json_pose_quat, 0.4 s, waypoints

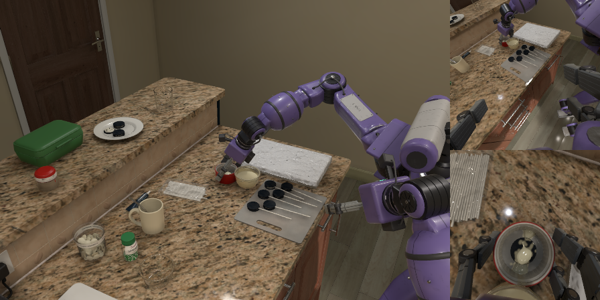R 558 -572 33, 36 -31 -88, -65 -76 0, 87. L 411 64 330, 1 -77 -64, -100 -3 3, 128. Camera 890 701 918, -22 -83 -51, -97 26 -1
{"right": {"position": [0.558, -0.572, 0.033], "rotation": [0.084, 0.909, -0.338, 0.228], "gripper": 0.087}, "left": {"position": [0.411, 0.064, 0.330], "rotation": [0.305, 0.655, -0.625, 0.295], "gripper": 0.128}}

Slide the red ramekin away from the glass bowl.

{"right": {"position": [0.593, -0.603, 0.039], "gripper": 0.079}}
